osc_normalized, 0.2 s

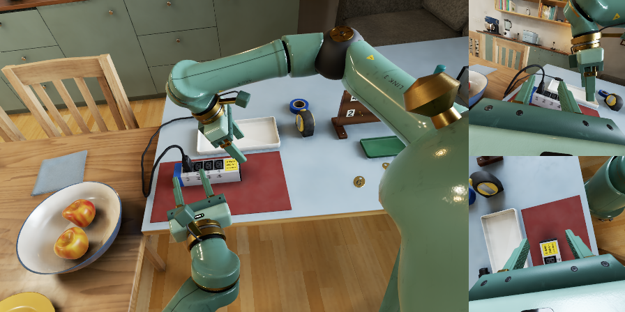R 542 -277 120, -34 -25 -91, -60 80 0, 72. L 560 -118 154, 79 -61 0, -61 -79 -1, 46. Camera 249 94 615, 43 -51 -75, -82 -56 -10

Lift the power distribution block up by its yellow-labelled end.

[0.021, 0.000, -0.001, 0.000, 0.000, 0.000, -0.31, 0.066, -0.056, -0.028, 0.000, 0.000, 0.000, 0.17]
